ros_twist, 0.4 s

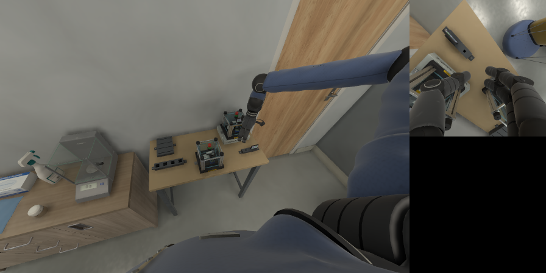R 648 -421 185, -6 7 -100, -71 70 9, 29, tips 0 -27 177, 15 25 178, -15 25 178. Base. Head -14 48. Camera 133 -29 861, 65 -16 -75, -25 -97 0

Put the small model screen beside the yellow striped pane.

twist: {linear: {x: 0.008, y: -0.193, z: -0.115}, angular: {x: 0.01, y: 0.00, z: 1.24}}
gripper: {position: 0.029}
thumb: {thumb_x: 0.000, thumb_y: 0.000, thumb_z: 0.000}
index: {index_x: 0.000, index_y: 0.000, index_z: 0.000}
middle: {middle_x: 0.000, middle_y: 0.000, middle_z: 0.000}
cmd_vel: {linear: {x: 0.000, y: 0.000}, angular: {z: 0.000}}
head: {pan: 0.00, tilt: 0.00}
